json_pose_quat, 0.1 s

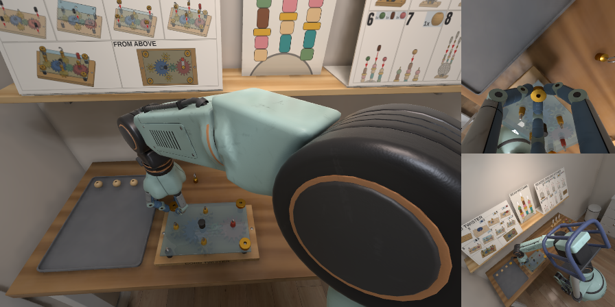R 415 343 59, 0 0 -100, 31 -95 0, 21, tips 0 -18 147, 16 9 146, -16 9 146. Base. Head -3 42. Camera 104 206 518, 74 -4 -67, -5 -100 0
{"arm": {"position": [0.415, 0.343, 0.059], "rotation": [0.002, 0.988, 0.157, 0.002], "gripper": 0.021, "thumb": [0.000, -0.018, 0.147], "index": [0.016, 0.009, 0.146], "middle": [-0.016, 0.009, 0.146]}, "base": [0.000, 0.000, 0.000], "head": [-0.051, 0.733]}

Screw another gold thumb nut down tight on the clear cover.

{"arm": {"rotation": [0.002, 0.995, -0.104, 0.001], "gripper": 0.006, "thumb": [0.000, -0.005, 0.141], "index": [0.001, 0.001, 0.138], "middle": [-0.002, 0.001, 0.138]}}
